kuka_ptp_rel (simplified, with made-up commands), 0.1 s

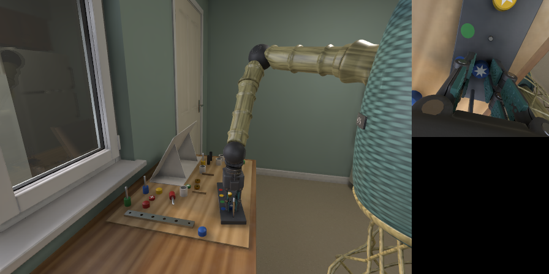R joints 102 33 32 121 -112 -42 -21, 531 -179 53, 0 -1 -100, -91 -42 0, 26. Torso joints 823. Base. Camera 331 539 563, 39 -88 -28, -91 -41 1

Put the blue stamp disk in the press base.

PTP_REL {A1 -0.19, A2 -0.10, A3 0.00, A4 -0.18, A5 -0.11, A6 0.09, A7 0.07}
GRIP(0.0)
